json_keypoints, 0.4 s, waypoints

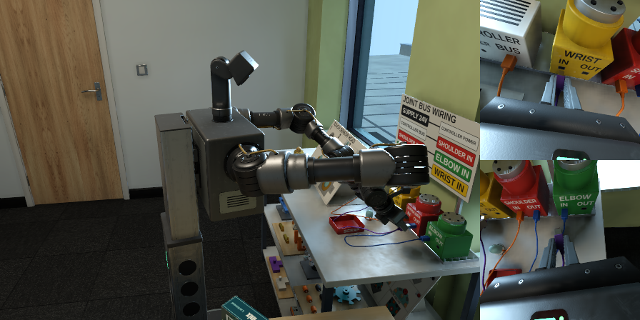R 602 -259 906, 67 2 -74, 3 -100 0, 16. L 718 -7 852, 77 -14 -62, -18 -98 0, 16. Base. Camera -230 -1131 1601, 26 89 -38, 96 -29 -2
{"right": {"points": [521.4, -261.2, 995.5, 601.1, -241.1, 906.2, 602.1, -276.8, 906.3]}, "left": {"points": [625.5, 9.1, 926.7, 715.2, -24.8, 852.4, 721.4, 10.4, 852.5]}, "base": [0.0, 0.0, 0.000]}

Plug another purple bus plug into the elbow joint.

{"right": {"points": [521.2, -261.0, 995.7, 601.1, -248.8, 906.5, 601.7, -268.8, 906.6]}, "left": {"points": [638.2, 7.3, 927.0, 729.4, -18.9, 852.8, 732.9, 0.8, 852.9]}}
